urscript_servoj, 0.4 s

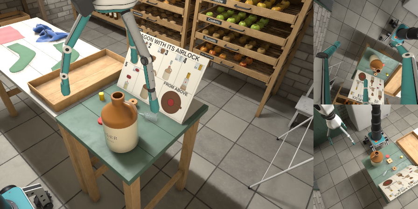R joints 81 89 -59 120 101 -109 -57, 392 -496 460, 0 0 -100, 0 100 0, 175, tips 0 -96 200, 83 48 200, -83 48 200. Torso joints 496. Base. Camera 183 -789 716, 56 51 -66, 69 -72 3
servoj([1.4065, 1.5573, -1.0345, 2.0975, 1.7556, -1.8939, -1.0034])
rq_move(0)
set_thumb([0.000, -0.096, 0.200])
set_index([0.083, 0.048, 0.200])
set_middle([-0.083, 0.048, 0.200])
set_torso([0.496])
set_base([0.000, 0.000, 0.0000])

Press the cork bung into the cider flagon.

servoj([1.3826, 1.4580, -1.0511, 2.0893, 1.7169, -1.8719, -0.8592])
rq_move(25)
set_thumb([0.000, -0.084, 0.200])
set_index([0.073, 0.042, 0.200])
set_middle([-0.073, 0.042, 0.200])
set_base([0.000, -0.001, 0.0002])
